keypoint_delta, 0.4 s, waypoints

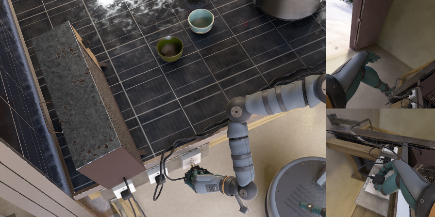R 17 1336 467, -33 53 78, -92 0 -39, 27, tips 18 25 124, 22 68 126, 6 67 125, -10 43 56, -22 42 51. L 253 959 191, -85 49 20, 25 6 97, 96, tips 15 12 123, 21 -106 124, 4 -106 125, -13 -107 122, -28 -104 102. Camera 2016, -7 88 48, 100 8 0

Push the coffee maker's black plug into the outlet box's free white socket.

R499498502489501493516502505t500540483i499478493m499482492r500499500l501499501 L500500500500500500500500500
